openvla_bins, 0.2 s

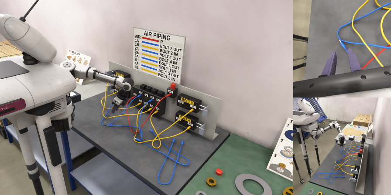R -208 82 1391, -43 71 55, 40 -40 83, 29. Base. Camera 1705, 4 -89 -46

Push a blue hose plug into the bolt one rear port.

127 131 130 127 127 128 66 128 128 128
